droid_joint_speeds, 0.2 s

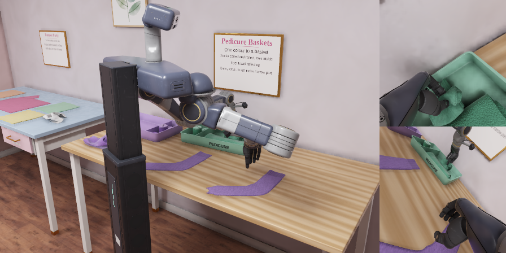R joints 55 74 -111 111 52 -42 25, 427 -99 87, 0 1 -100, 71 70 1, 35, tips 15 22 124, 21 72 125, 4 71 125, -12 71 121, -28 74 109. L joints 6 54 6 42 -10 -67 17, 692 297 66, -11 -11 -99, -90 -41 14, 5, tips 14 -34 125, 19 -54 126, 4 -54 125, -13 -48 122, -27 -49 109. Torso joints 609. Base. Camera -549 -1160 751, 51 80 -32, 84 -54 -2

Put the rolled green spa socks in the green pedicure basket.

[0.00, 0.00, 0.00, 0.00, 0.00, 0.00, 0.00, 0.64, 0.000, 0.000, 0.000, 0.000, 0.000, 0.000, 0.000, 0.000, 0.000, 0.000, 0.000, 0.000, 0.000, 0.000, 0.000, 0.04, 0.25, -0.02, -0.53, -0.06, 0.24, 0.07, 1.00, 0.000, 0.000, 0.000, 0.000, 0.000, 0.000, 0.000, 0.000, 0.000, 0.000, 0.000, 0.000, 0.000, 0.000, 0.000, 0.000, 0.000, 0.000, 0.00]
